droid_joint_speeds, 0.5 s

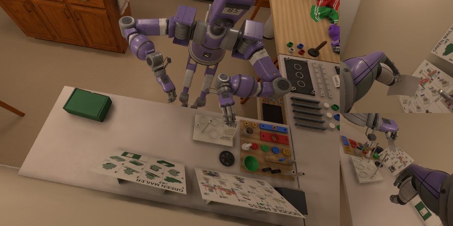R joints 114 78 -84 133 78 -38 16, 457 -154 1022, 22 22 -95, 68 67 31, 30, tips 15 24 124, 21 69 125, 4 69 125, -13 70 121. L joints 112 41 -92 131 -15 -106 71, 566 146 1121, 78 42 -46, -55 12 -83, 0, tips 15 -42 124, 21 -54 125, 4 -52 125, -12 -48 122. Torso joints 406. Base. Camera 922 -82 1826, -41 -6 -91, -25 97 5

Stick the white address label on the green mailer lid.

[0.00, 0.00, 0.00, 0.00, 0.00, 0.00, 0.01, 0.69, 0.000, 0.000, 0.000, 0.000, 0.000, 0.000, 0.000, 0.000, 0.000, 0.000, 0.000, 0.000, 0.00, 0.00, 0.00, 0.00, 0.00, 0.00, 0.00, 1.00, 0.000, 0.000, 0.000, 0.000, 0.000, 0.000, 0.000, 0.000, 0.000, 0.000, 0.000, 0.000, 0.000, 0.010, -0.152, 0.003]
